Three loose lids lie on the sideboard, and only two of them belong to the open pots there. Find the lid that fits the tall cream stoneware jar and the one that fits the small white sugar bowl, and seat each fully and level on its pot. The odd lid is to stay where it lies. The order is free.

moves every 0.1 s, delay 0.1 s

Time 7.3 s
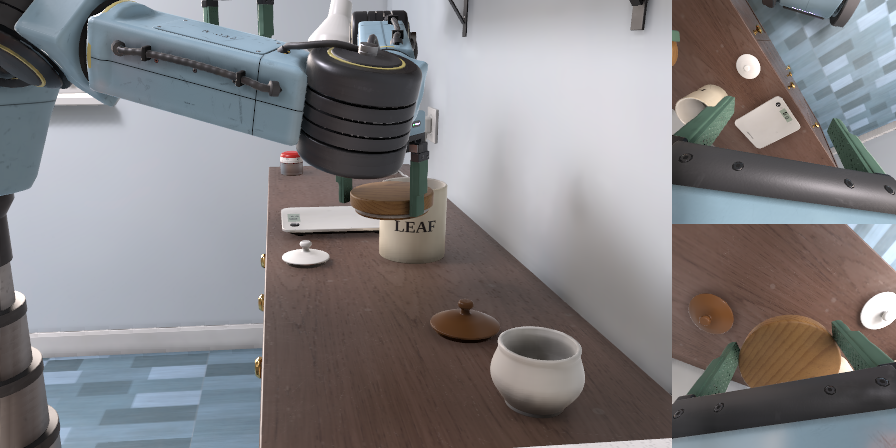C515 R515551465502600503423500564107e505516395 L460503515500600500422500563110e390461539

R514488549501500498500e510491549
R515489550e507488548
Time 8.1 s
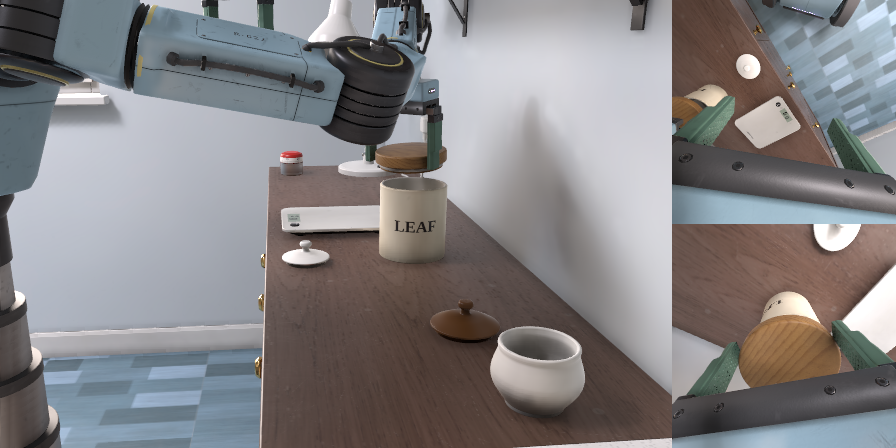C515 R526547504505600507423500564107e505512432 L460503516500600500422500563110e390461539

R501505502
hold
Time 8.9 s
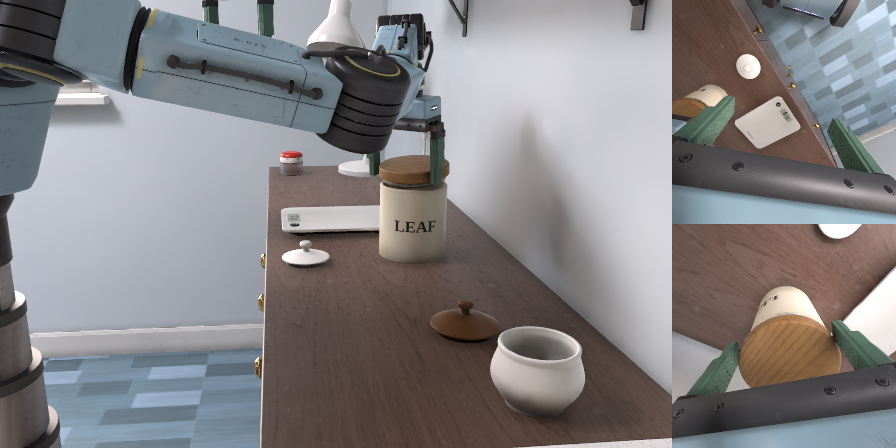C515 R527552505506599508423499564107e505515430 L460503515500600500422500563110e390461539

R498502498
R499502498
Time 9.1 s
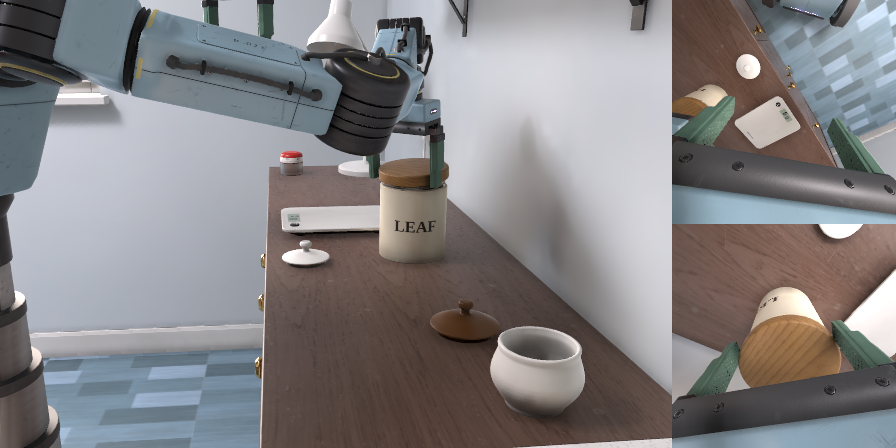C515 R527553505506599508423499564107e505515430 L460503515500600500422500563110e390461539

R499504498
R499505499498500502500
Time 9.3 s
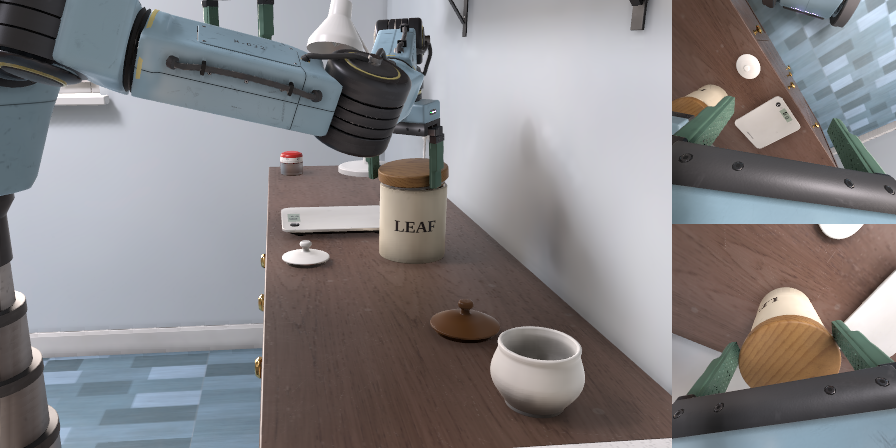C515 R527553505506599509423499564107e505515430 L460503515500600500422500563110e390461539

R500503499496500503500
hold
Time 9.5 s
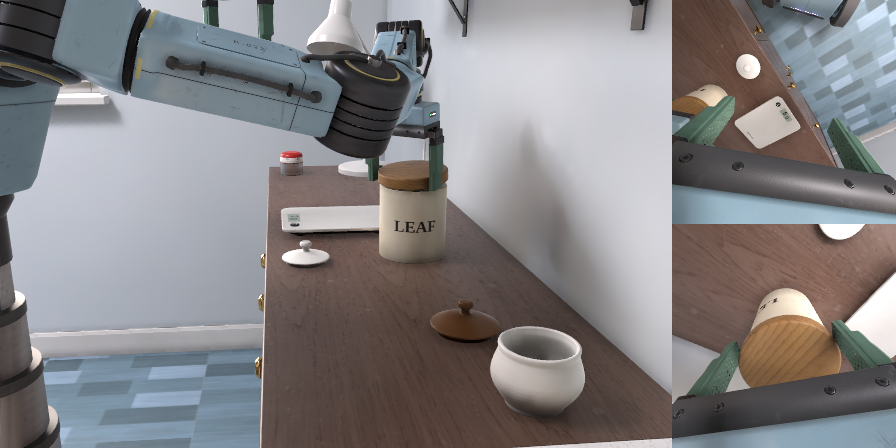C515 R527554505504600507423499564107e505515431 L460503515500600500422500563110e390461539

hold
hold
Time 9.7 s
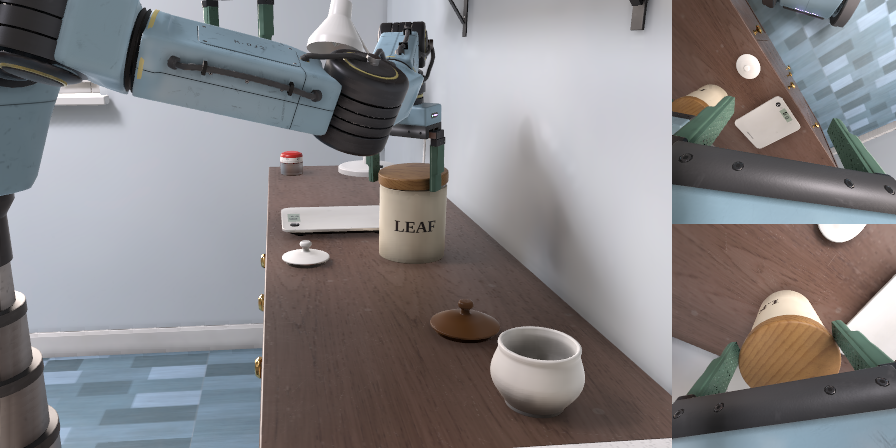C515 R527554505504600506423499564107e504515432 L460503516500600500422500563110e390461539

R500501499497500502500
R500503500494500504500
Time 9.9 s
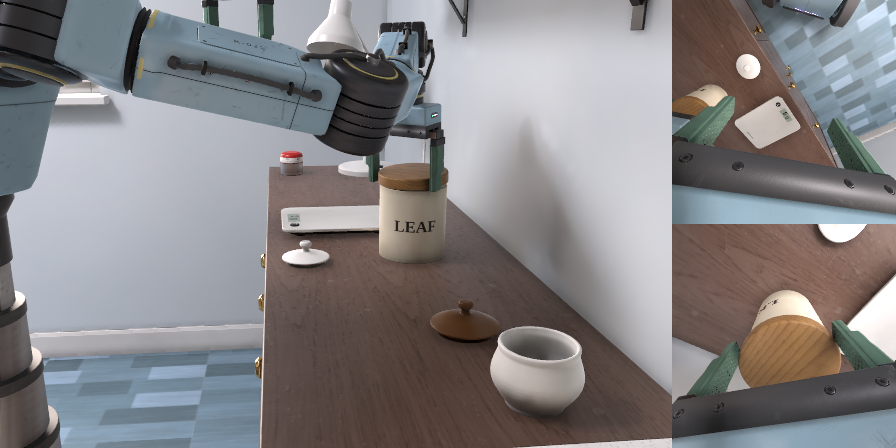C515 R527554505503600505423499564107e504515433 L460503515500600500422500563110e390461539

R501506500
R501507499498500501500
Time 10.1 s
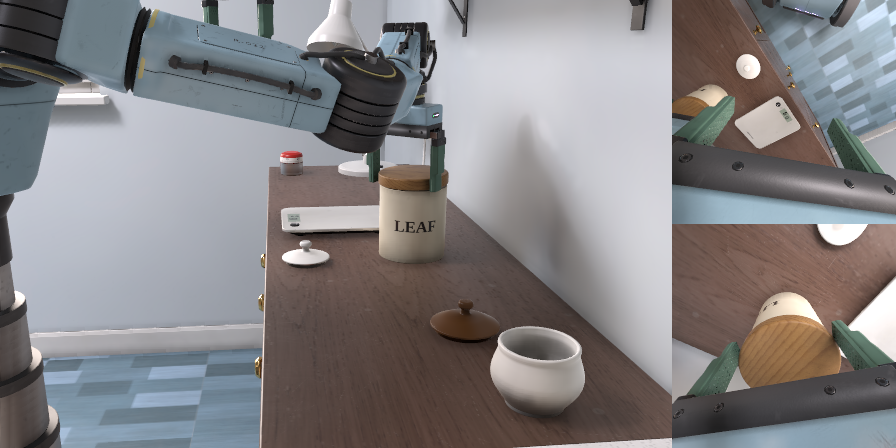C515 R527555505500600501423500564107e504514435 L460503515500600500422500563110e390461539

R500510499
R500511499
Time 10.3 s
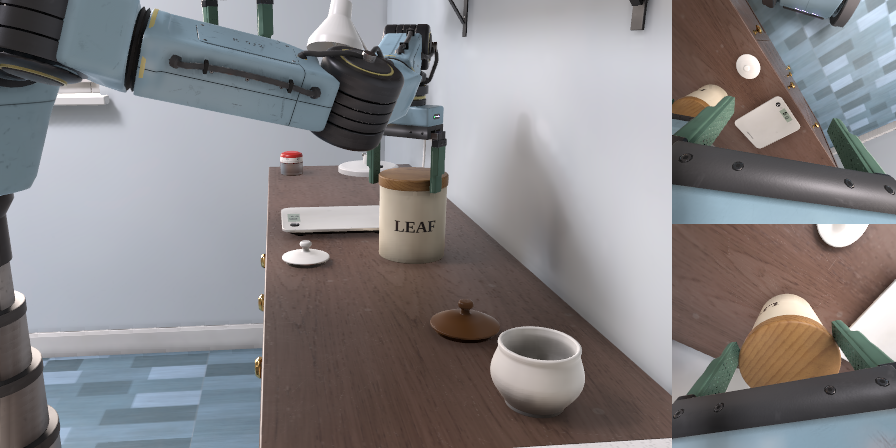C515 R527555505500600501423499563107e504514435 L460503515500600500422500563110e390461539

R500512499
hold
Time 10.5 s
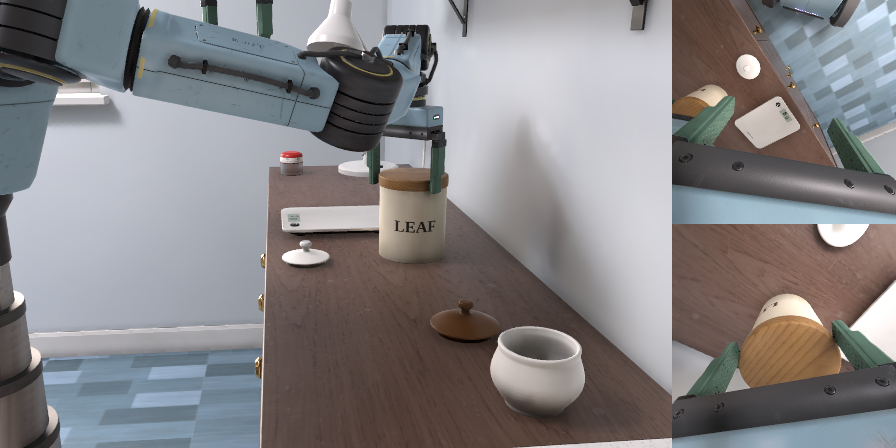C515 R527556505501600501423500564107e504515435 L460503515500600500422500563110e390461539

hold
hold
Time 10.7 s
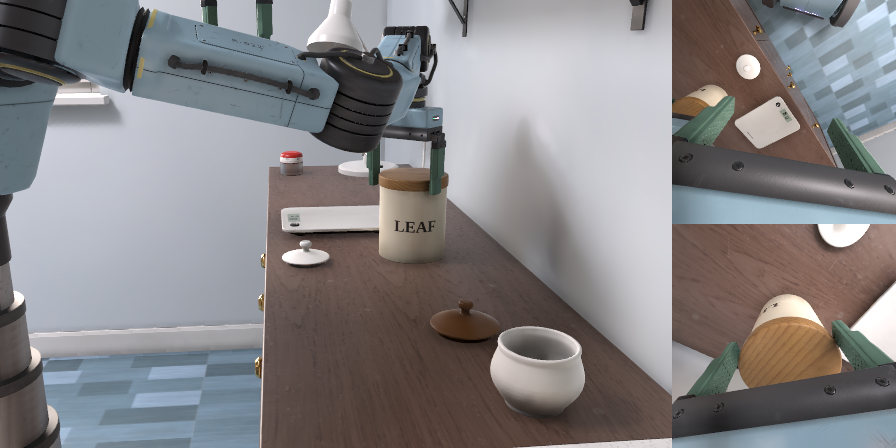C515 R527556505500600501423500564106e504515435 L460503515500600500422500563110e390461539

R501506500
R501503500
R501501500
R501499500
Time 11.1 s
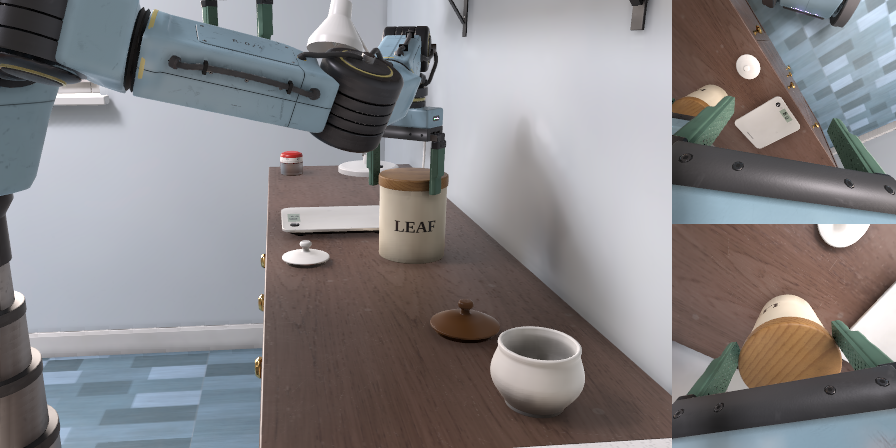C515 R527556505500600501423500564106e504515435 L460503515500600500422500563110e390461539

hold
hold
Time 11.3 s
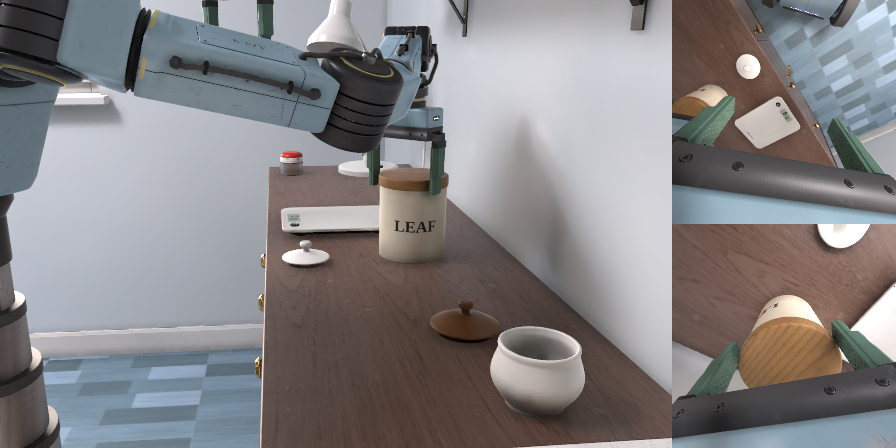C515 R527556505500600500423500563106e504514435 L460503515500600500422500563110e390461539

R501499500500501500510
hold
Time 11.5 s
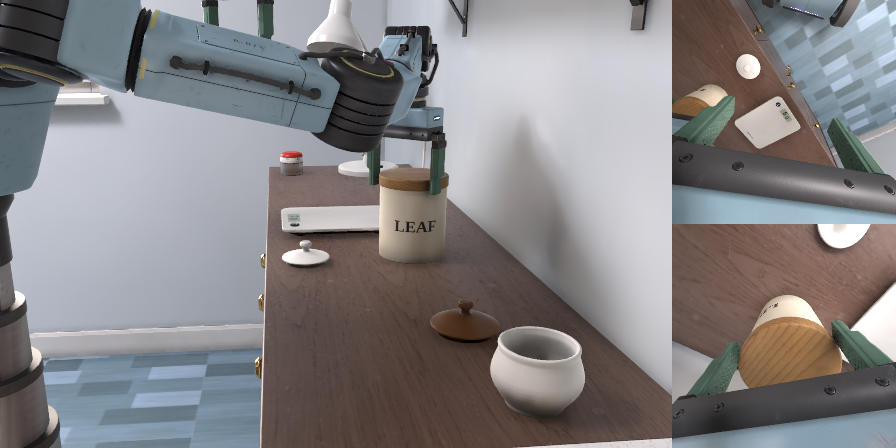C515 R527556505500600500423500563106e504514436 L460503515500600500422500563110e390461539

R499497498500500500500
R496492495
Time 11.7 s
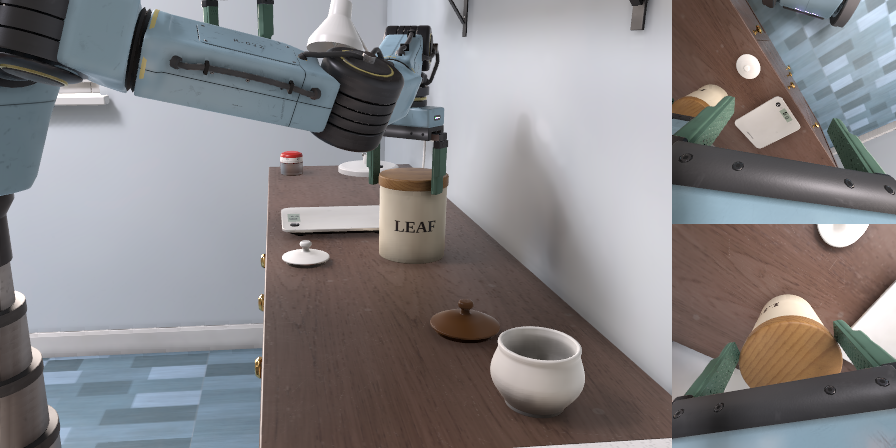C515 R527555505500600500423500564110e504514435 L460503515500600500422500563110e390461539

R494486493
R494481493
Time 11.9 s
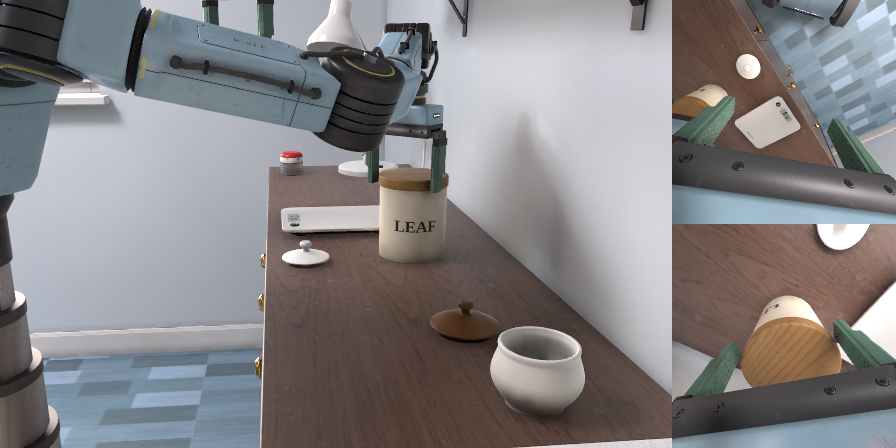C515 R526553503500600500423500564110e504514434 L460503515500600500422500563110e390461539

R494480494e504489493
R495482495e505484494
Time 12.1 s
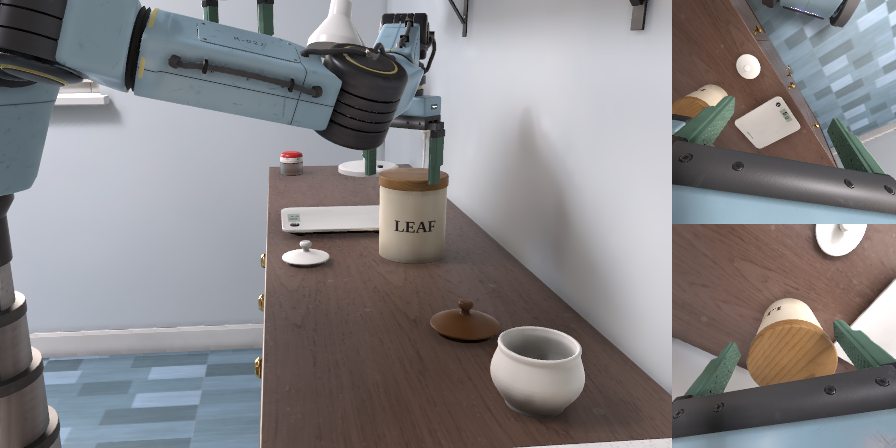C515 R525549502500600501423499564110e505512432 L460503515500600500422500563110e390461539

R497488496e504487495
R499495498
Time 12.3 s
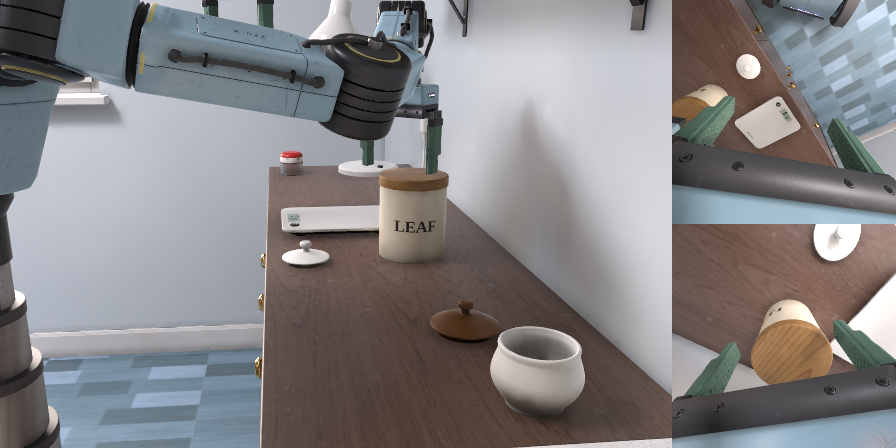C515 R524545501500600500423500564110e506508431 L460503515500600500422500563110e390461539

hold
hold
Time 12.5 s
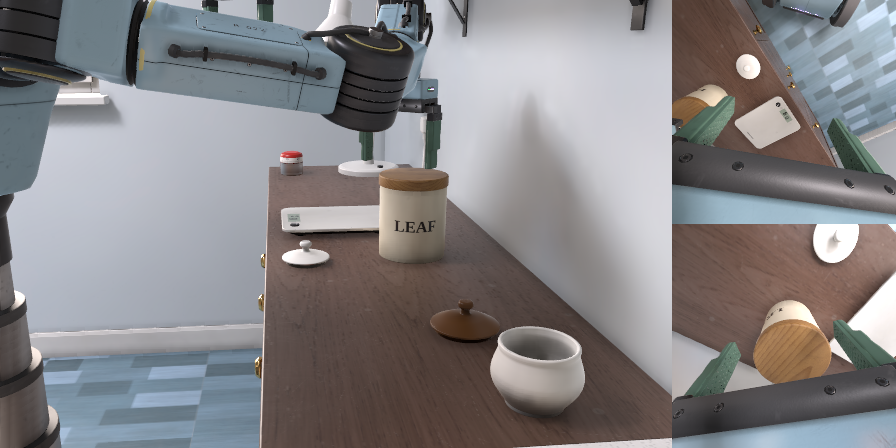C515 R524545501500600500423500564110e506508431 L460503515500600500422500563110e390461539

R488505500500500500460 L488500505
R475510499500500500460e501504493 L476500510
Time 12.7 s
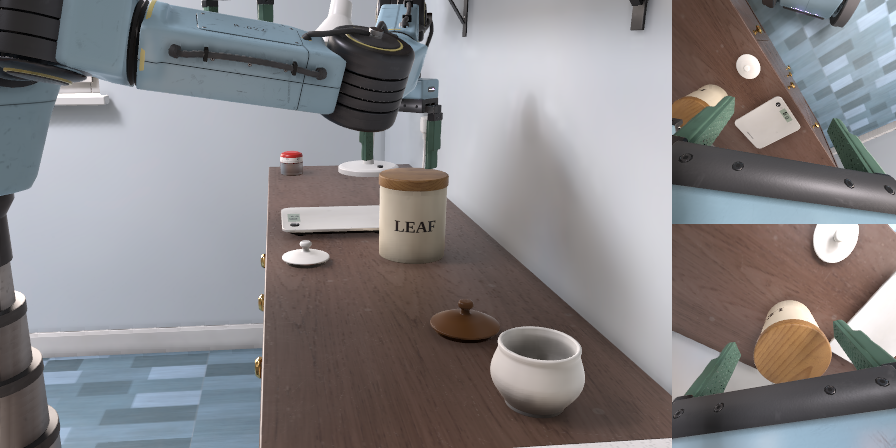C515 R523545501500600500423500564110e506509430 L459503515500600500422500563110e389461540

R463515498500500500460e501505490 L472500513
R457519498500500500460e500508492 L476499510
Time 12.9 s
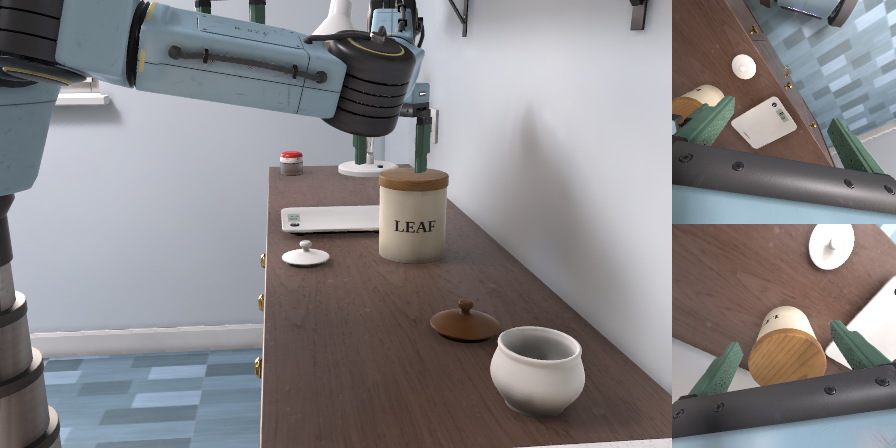C515 R517547500500600500423500564090e506510428 L453503518500600500422500563110e383460545

R455524499500500501463e498513496 L486500505
R455526501
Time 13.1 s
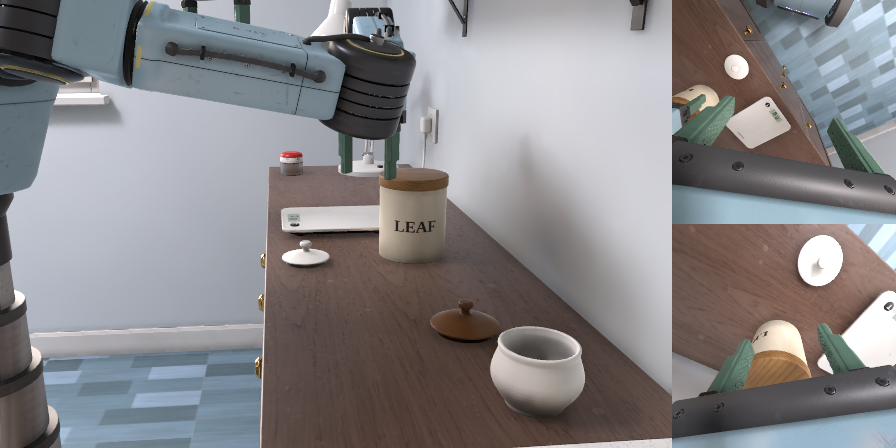C515 R507552500500600500423500564061e506513427 L449503520500600500422500563110e380460547

R457527502 L500500501
R461529502
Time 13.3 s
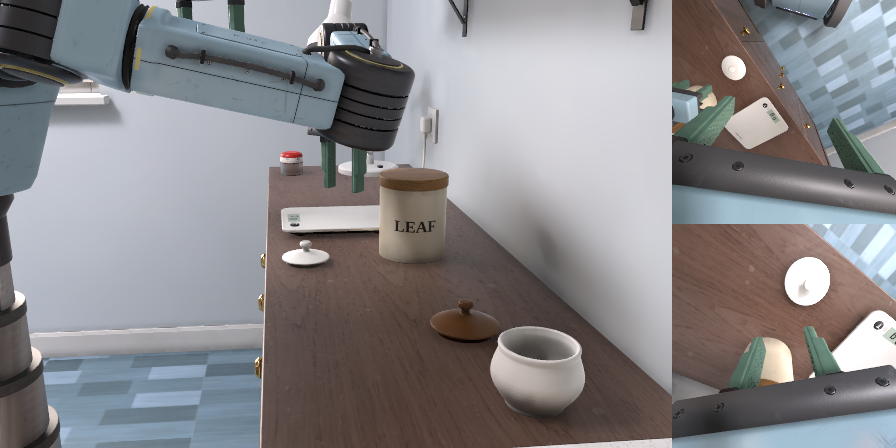C515 R498558500500600500423500564045e505516427 L448503520500600500422500563110e380460547

R472526501
R484521500
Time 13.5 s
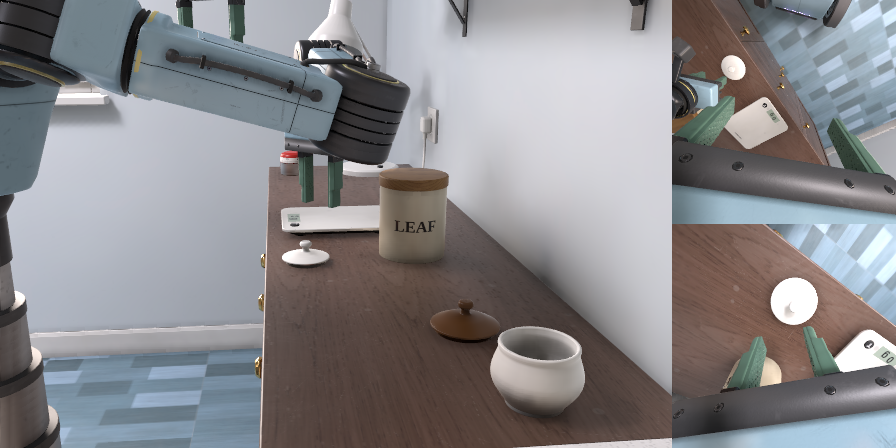C515 R490564500500600500423500564045e504520428 L448503520500600500422500563110e380460547

R494512500
hold
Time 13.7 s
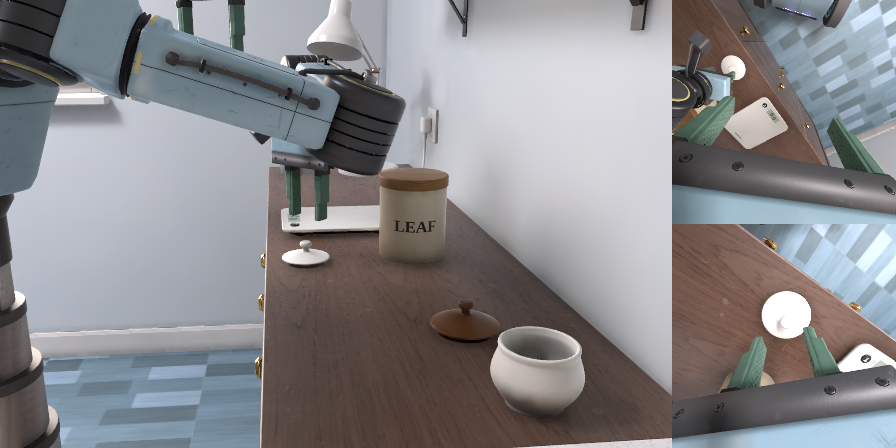C515 R487568500500600500423500564045e503521428 L448503520500600500422500563110e380460547

hold
hold
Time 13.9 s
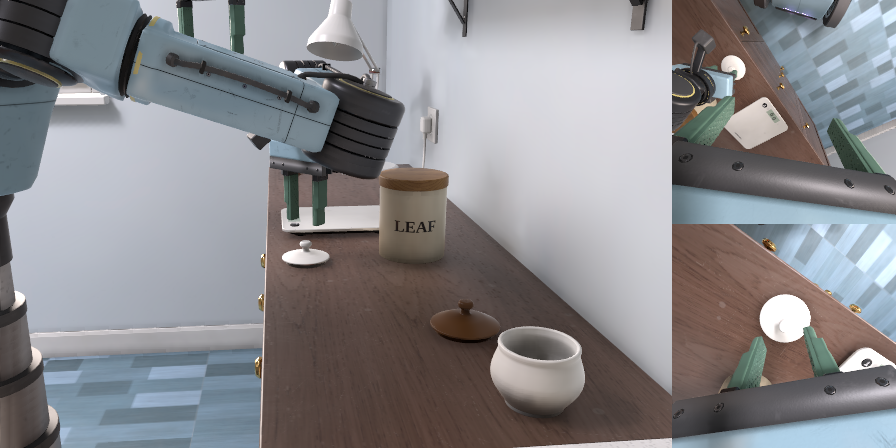C515 R487568500500600500423500564045e503521428 L448503520500600500422500563110e380460547

R501507501
R501515501
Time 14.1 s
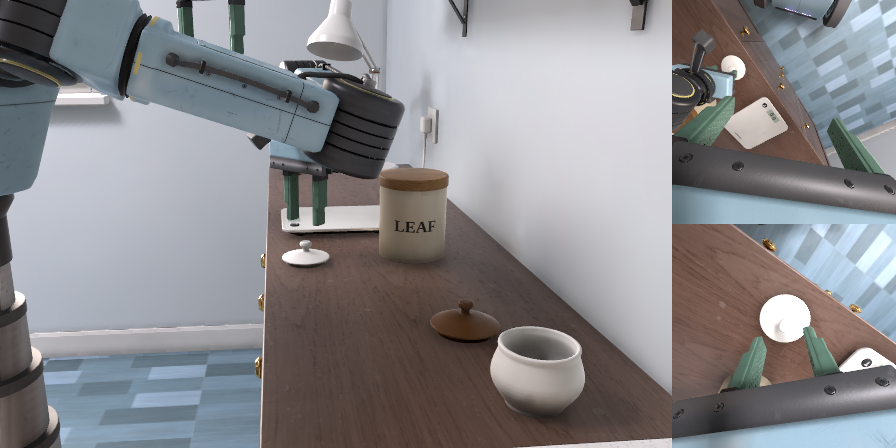C515 R487569501500600500423500564045e503522428 L448503520500600500422500563110e380460547

R500520501
R500519501
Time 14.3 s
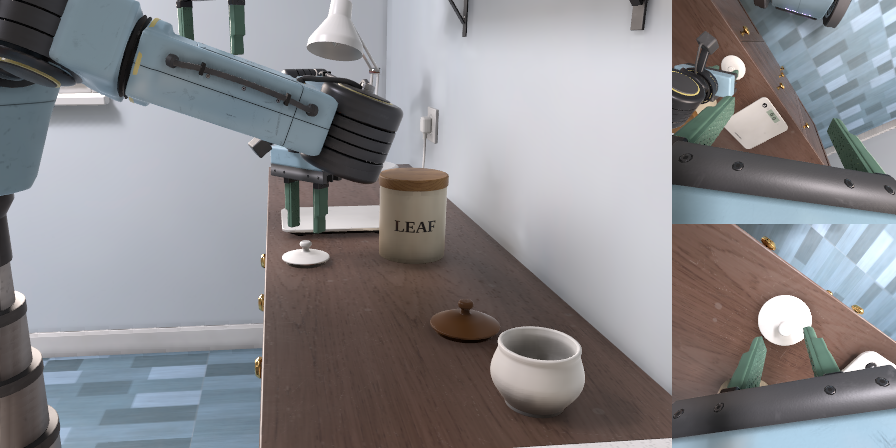C515 R487573501500600500423500564045e502524428 L448503520500600500422500563110e380460547

R500518501
R500515501
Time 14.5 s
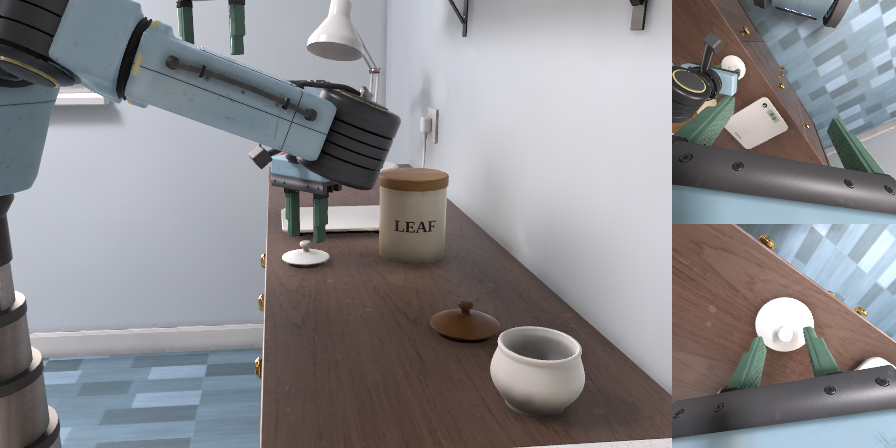C515 R487577501500600500423500564045e502525428 L448503520500600500422500563110e380460547

R500509501
hold
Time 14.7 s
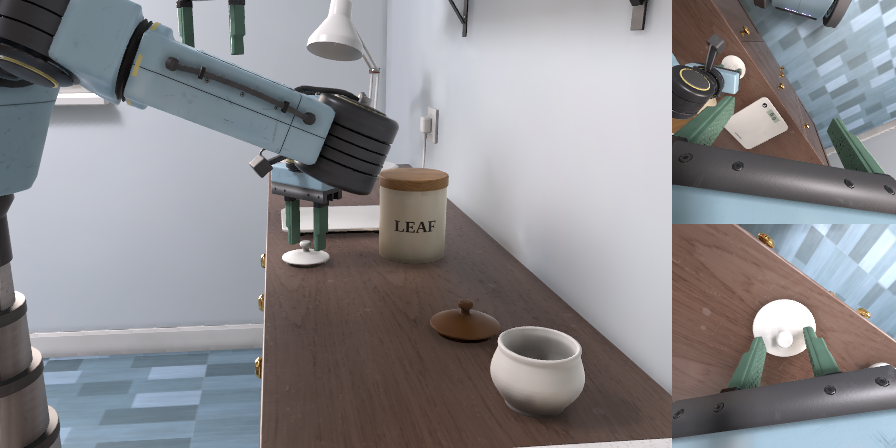C515 R487580501500600500423500564045e501526428 L448503520500600500422500563110e380460547

R500500500
R500499500500500500460
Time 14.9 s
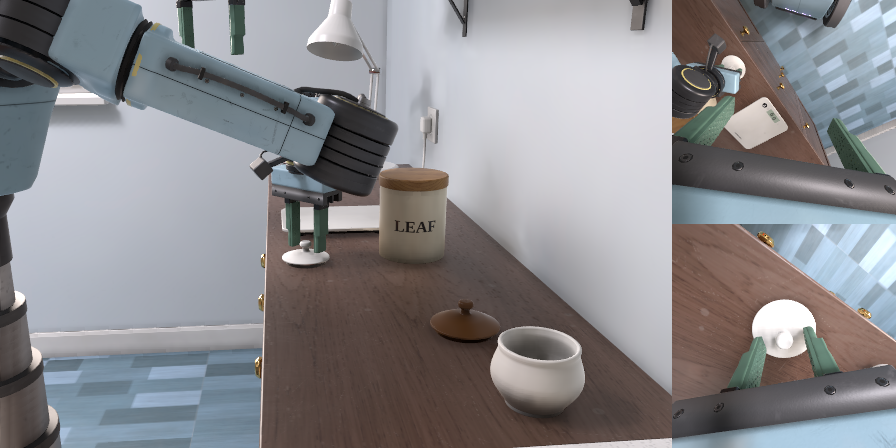C515 R487580501500600500423500564045e501526428 L448503520500600500422500563110e380460547

R500500500500500500460
R500500500500500500464
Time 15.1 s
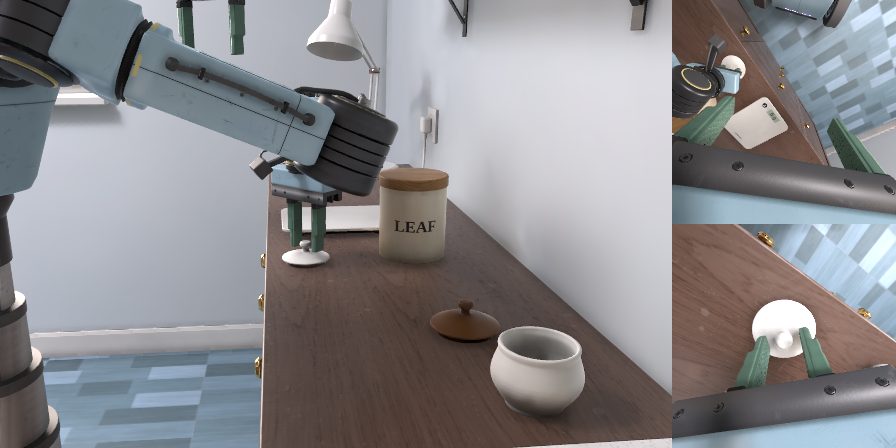C515 R487580501500600500423500564022e501526428 L448503520500600500422500563110e380460547

hold
hold
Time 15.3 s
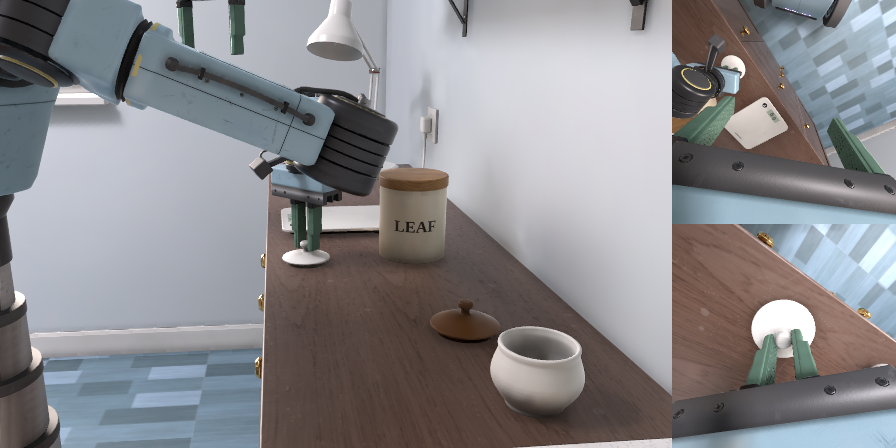C515 R487580501500600500423500564019e501526428 L448503520500600500422500563110e380460547

hold
R504489493
R509478484
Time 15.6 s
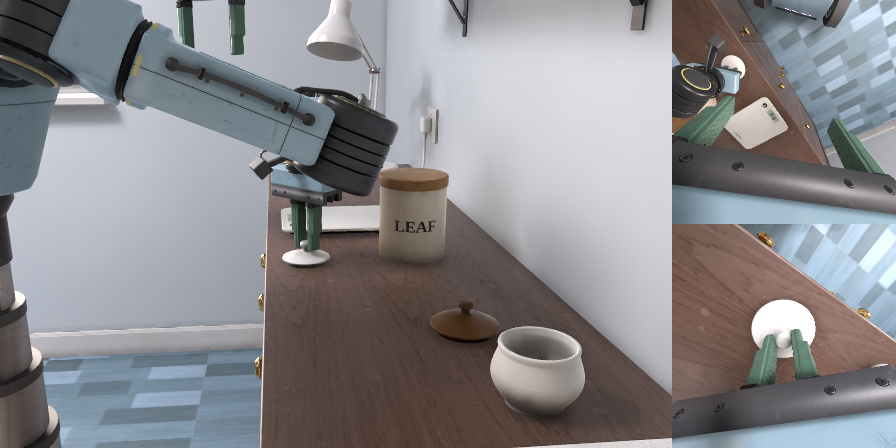C515 R488578500500600500423500564019e502526427 L448503520500600500422500563110e380460547

R516473472500500499500
R521475462e510481462
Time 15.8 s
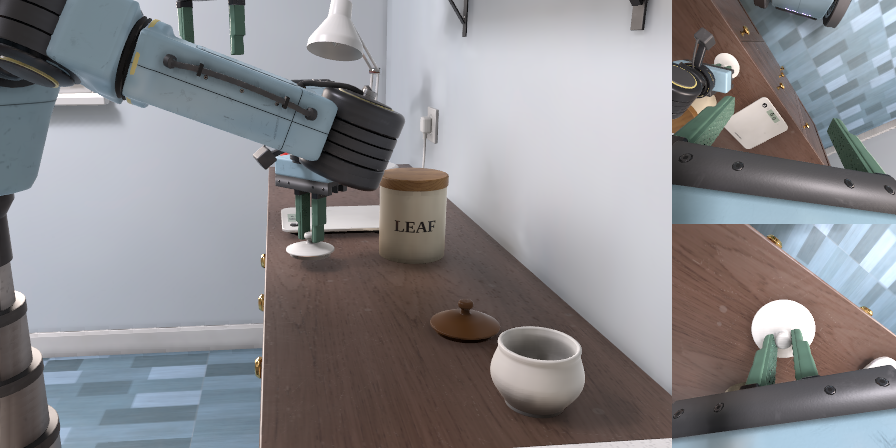C515 R491572495500600500423500564019e504523421 L448503520500600500422500563110e380460547

R524478456e509477453
R525481454501500500500e504480450
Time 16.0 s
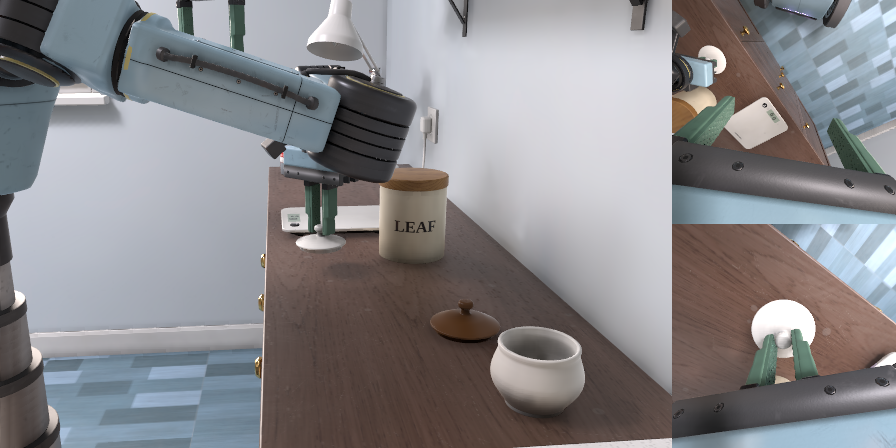C515 R496567485501600501423500564019e506518412 L448503520500600500422500563110e380460547

R525484453e500481449
R526486453500500499500
